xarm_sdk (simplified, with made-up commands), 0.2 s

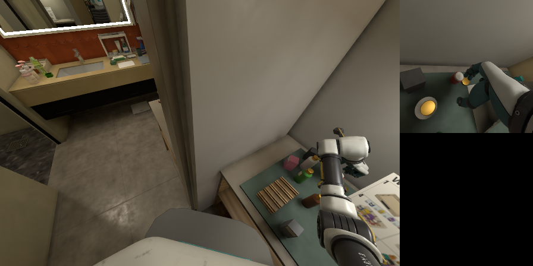R 484 -578 126, 4 1 -100, 6 -100 -1, 57, tips 15 11 124, 23 83 126, 6 83 126, -10 40 66, -21 40 59. Base. Camera 70 10 719, 65 13 -75, 20 -98 0
arm.set_servo_cartesian([483.7, -577.6, 126.2, -179.4, -2.1, 3.6])
arm.set_gripper_position(505)
arm.move_thumb(14.7, 10.8, 124.4)
arm.move_index(23.3, 83.0, 125.6)
arm.move_middle(6.4, 82.6, 125.6)
arm.move_ring(-10.1, 40.5, 66.1)
arm.move_little(-21.1, 39.5, 59.2)
base.move(0.0, 0.0, 0.0)

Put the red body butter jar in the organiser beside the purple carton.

arm.set_servo_cartesian([495.9, -616.7, 100.9, -179.9, -0.6, 9.6])
arm.set_gripper_position(510)
arm.move_thumb(14.9, 10.9, 124.4)
arm.move_index(23.6, 83.0, 125.3)
arm.move_middle(6.4, 82.7, 125.6)
arm.move_ring(-10.1, 40.5, 65.4)
arm.move_little(-20.9, 39.6, 59.1)
base.move(0.1, 0.1, 0.0)
